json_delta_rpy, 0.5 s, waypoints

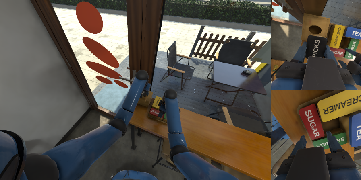R 559 -144 1027, 5 4 -100, 90 -44 3, 68. L 658 10 1128, 28 -9 -96, -30 -95 0, 56. Base. Camera 111 11 1741, 67 8 -73, 12 -99 0

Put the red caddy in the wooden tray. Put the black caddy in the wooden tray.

{"right": {"position": {"x": -41.3, "y": -81.7, "z": 35.6}, "rotation": {"roll": 8.1, "pitch": -4.3, "yaw": -27.9}}, "left": {"position": {"x": -24.2, "y": -123.8, "z": -7.8}, "rotation": {"roll": 0.2, "pitch": 0.5, "yaw": -0.4}, "grip": 0.49}, "base": {"forward": -0.1, "left": -0.1, "turn_left": 0.0}}
